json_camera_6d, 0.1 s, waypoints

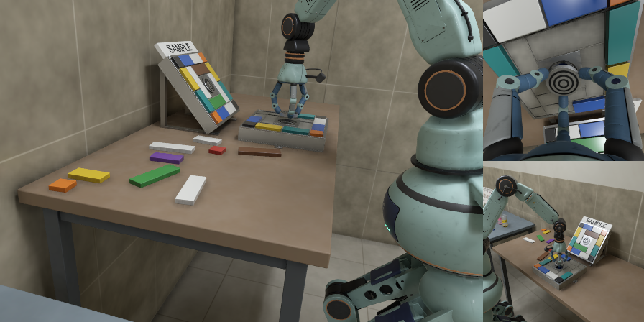R 150 -158 1139, -6 94 35, -86 13 -49, 53, tips 0 -34 146, 31 17 146, -30 17 146. Base. Camera 328, 6 -93 -36
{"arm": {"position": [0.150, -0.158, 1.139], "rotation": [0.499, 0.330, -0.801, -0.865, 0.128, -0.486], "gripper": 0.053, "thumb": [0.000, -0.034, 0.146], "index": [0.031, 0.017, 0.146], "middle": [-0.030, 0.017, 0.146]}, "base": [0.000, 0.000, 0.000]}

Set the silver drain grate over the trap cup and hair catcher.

{"arm": {"position": [0.150, -0.156, 1.142], "rotation": [0.506, 0.338, -0.794, -0.861, 0.136, -0.491], "gripper": 0.038, "thumb": [0.000, -0.029, 0.145], "index": [0.023, 0.012, 0.144], "middle": [-0.023, 0.013, 0.145]}, "base": [0.000, 0.000, 0.000]}
